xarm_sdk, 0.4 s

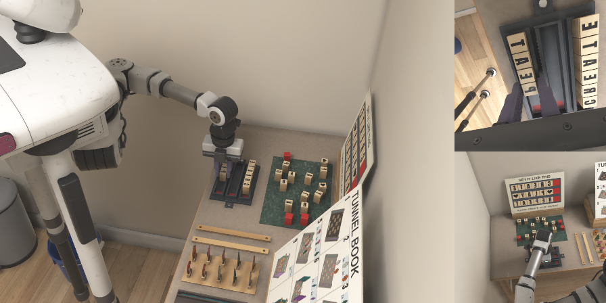R 579 -50 36, 0 0 -100, 62 -78 0, 23. Base. Camera -41 -838 966, 48 59 -65, 78 -63 0
arm.set_servo_cartesian([579.4, -49.6, 36.0, -179.8, 0.1, 38.6])
arm.set_gripper_position(176)
base.move(0.0, 0.0, 0.0)

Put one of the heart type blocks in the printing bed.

arm.set_servo_cartesian([579.5, -49.7, 47.0, -179.9, 0.1, 38.6])
arm.set_gripper_position(263)
base.move(-0.2, -0.1, 0.0)
